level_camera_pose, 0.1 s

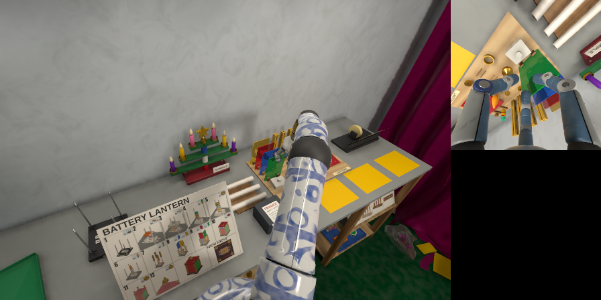R 267 677 734, -12 97 22, -64 -24 73, 28, tips 0 -22 147, 20 11 146, -19 11 147. Base. Camera 858, 0 65 76, 100 0 0
R567669433488597522436476573028t500500500i500500500m500500500 B500500500

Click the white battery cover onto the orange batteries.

R566681434488597522436475573028i500501500
